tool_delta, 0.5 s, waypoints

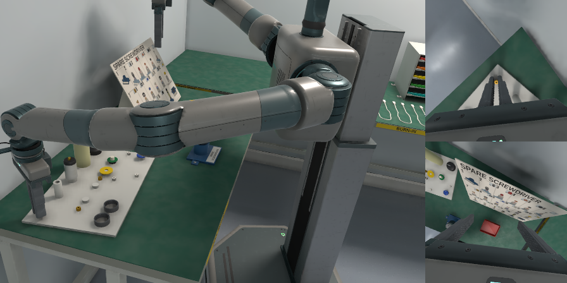R -171 375 1419, 0 100 0, -7 0 100, 128. L -396 672 762, 0 100 0, -67 0 74, 11. Camera 701, 4 49 87, 100 -8 0

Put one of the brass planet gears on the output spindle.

R499500500500500500500 L404500452500500488498
